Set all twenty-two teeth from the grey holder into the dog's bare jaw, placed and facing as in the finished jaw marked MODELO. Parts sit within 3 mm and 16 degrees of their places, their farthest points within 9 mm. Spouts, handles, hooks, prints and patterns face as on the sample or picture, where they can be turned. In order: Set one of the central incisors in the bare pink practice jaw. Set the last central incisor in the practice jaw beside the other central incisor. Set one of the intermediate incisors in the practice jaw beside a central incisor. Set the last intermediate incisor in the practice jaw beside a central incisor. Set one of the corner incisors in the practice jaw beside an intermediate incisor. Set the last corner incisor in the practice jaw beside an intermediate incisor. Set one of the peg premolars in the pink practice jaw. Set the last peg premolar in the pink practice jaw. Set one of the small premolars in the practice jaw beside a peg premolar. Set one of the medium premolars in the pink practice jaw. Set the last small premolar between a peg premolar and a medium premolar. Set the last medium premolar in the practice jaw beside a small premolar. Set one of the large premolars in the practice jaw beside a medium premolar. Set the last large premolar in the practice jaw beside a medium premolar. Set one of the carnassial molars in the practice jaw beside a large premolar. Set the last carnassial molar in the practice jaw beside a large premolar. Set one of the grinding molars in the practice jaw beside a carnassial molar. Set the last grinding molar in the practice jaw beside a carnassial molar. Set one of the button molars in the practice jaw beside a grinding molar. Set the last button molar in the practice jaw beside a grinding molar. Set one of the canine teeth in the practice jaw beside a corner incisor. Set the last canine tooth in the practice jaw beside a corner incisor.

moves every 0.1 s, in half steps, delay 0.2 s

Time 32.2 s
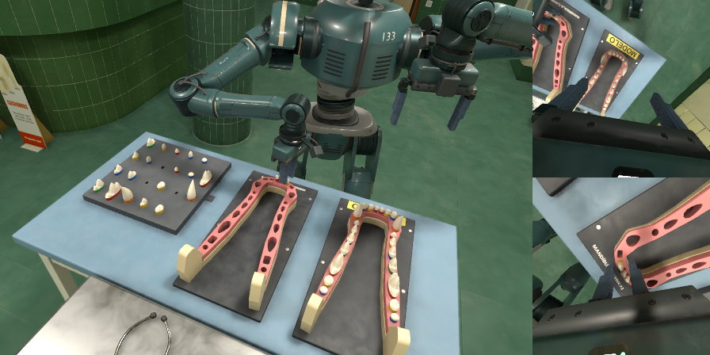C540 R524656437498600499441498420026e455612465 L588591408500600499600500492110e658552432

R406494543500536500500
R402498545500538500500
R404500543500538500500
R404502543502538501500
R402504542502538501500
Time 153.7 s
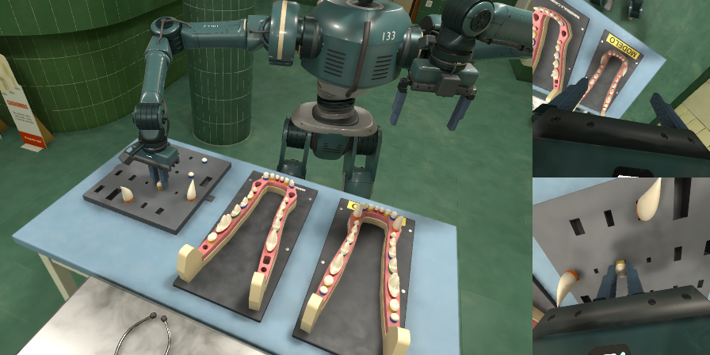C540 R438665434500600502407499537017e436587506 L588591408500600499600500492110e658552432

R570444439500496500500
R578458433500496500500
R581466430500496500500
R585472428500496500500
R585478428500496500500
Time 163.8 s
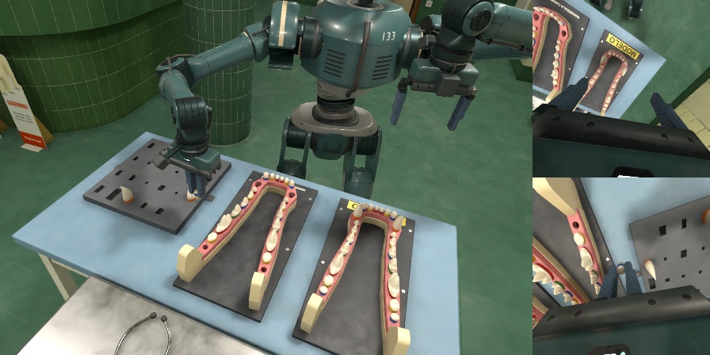C540 R470645400499600502411498545014e449605470 L588591408500600499600500492110e658552432

R524532412499504502500
R521536428499504502500
R511532454
R504526477
R498516493
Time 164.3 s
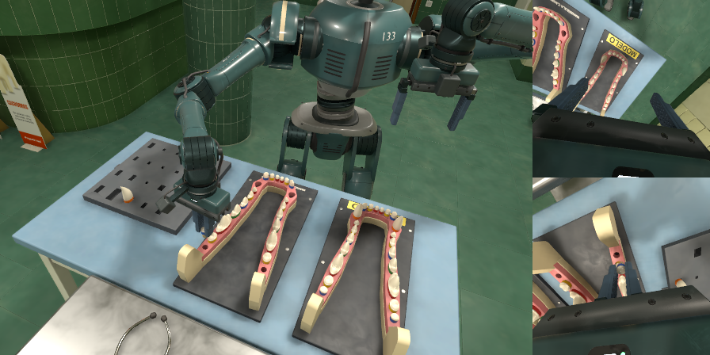C540 R477652379499600502413498549014e464606452 L588591408500600499600500492110e658552432

hold
hold
hold
R499510502
R499520502
R498530499
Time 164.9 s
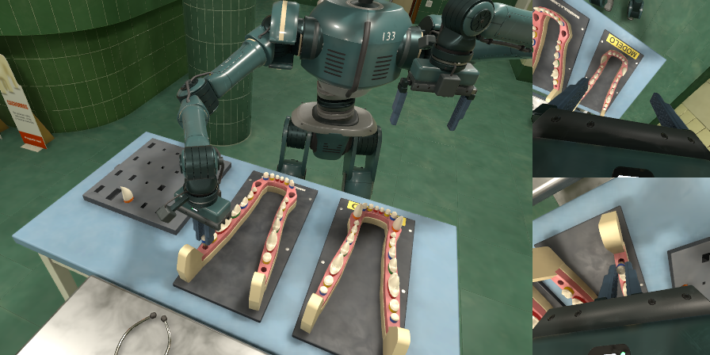C540 R476654378499600501413498549014e464607452 L588591408500600499600500492110e658552432

R500532497
R500524500
hold
hold
R500510500
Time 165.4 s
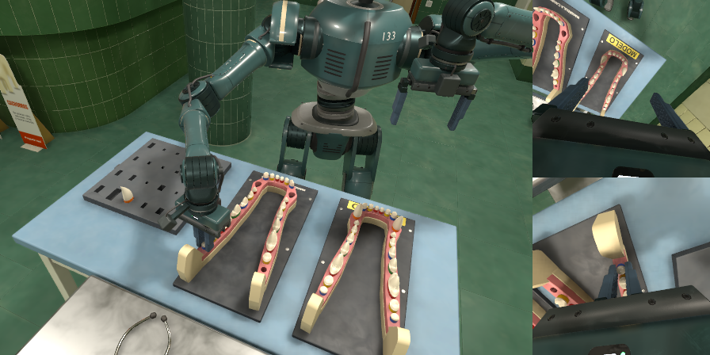C540 R476660378499600501413498549014e465609452 L588591409500600499600500492110e658552432

R500512500
hold
hold
R500508500
R500502500500500500516
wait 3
R500496500
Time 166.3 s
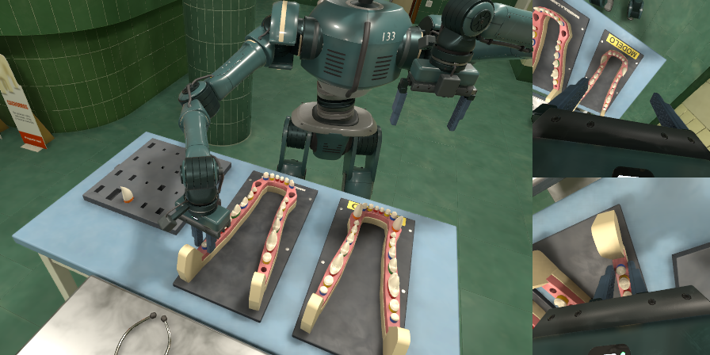C540 R476660378499600501413498549029e465609452 L588591408500600499600500492110e658552432

R500486503
R499472510
R494462537
R489458567500498500500
R486466592500496500500
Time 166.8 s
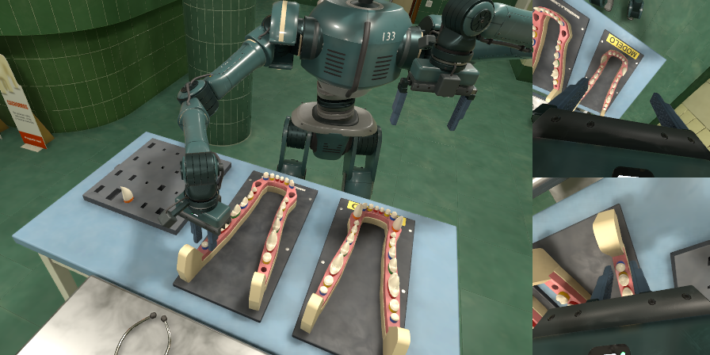C540 R476656380499600501413499549030e462608455 L588591408500600499600500492110e658552432

R485476602501494498500
R484486609
R484492612501496498500
R484498612500494500500
R484500609503494500500
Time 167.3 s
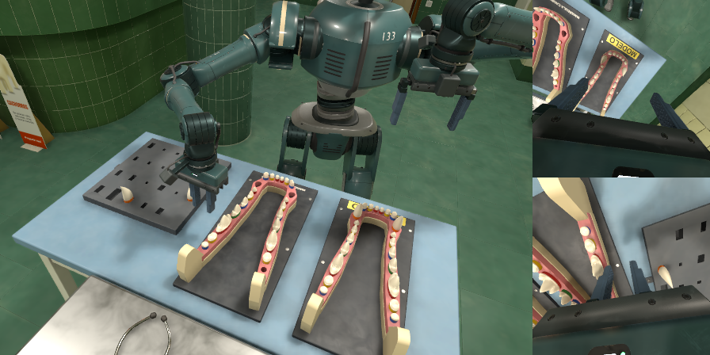C540 R472649405499600500411499546030e445605478 L588591408500600499600500492110e658552432

R484504609503496500500
R484508609501496498500
R484510612501494498500
R484514609501494498500
R486520607500496500500
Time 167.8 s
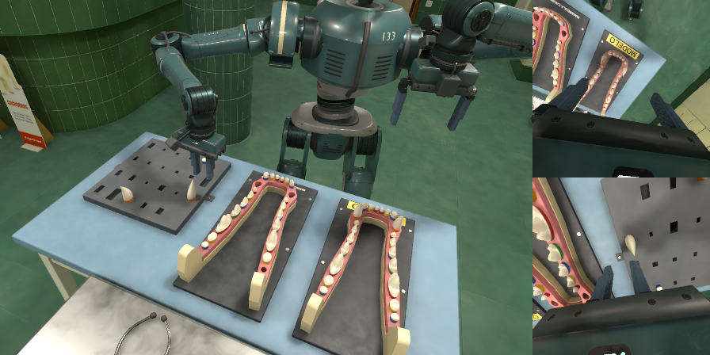C540 R468650431499600501409499542030e437592500 L588591408500600499600500492110e658552432

R485526604500496500500e519400570
R488532593501496498500e520426553
R488538577501496498500
R492538549
R496530523
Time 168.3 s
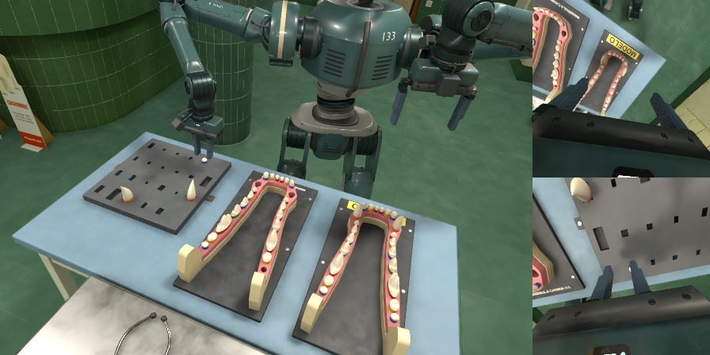C540 R464656459499600501408499538030e439566520 L588591408500600499600500492110e658552432

R499516507
R500506500
hold
hold
R500514500
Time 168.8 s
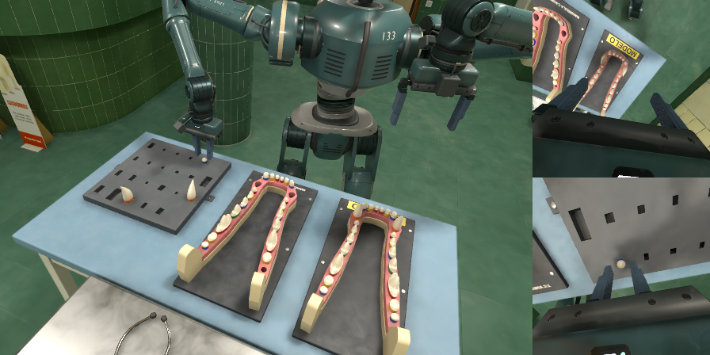C540 R463663466500600501407499537030e440563521 L588591408500600499600500492110e658552432

R500526500
R500528500
R498518499
R500510500
hold
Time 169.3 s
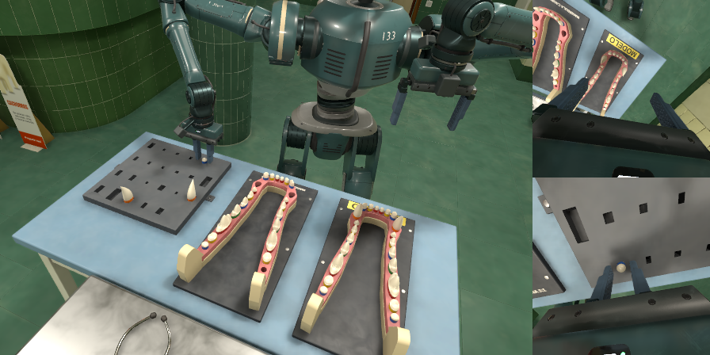C540 R463668466499600501407499537030e439566519 L588591408500600499600500492110e658552432

hold
R500500500500498500470
hold
hold
hold
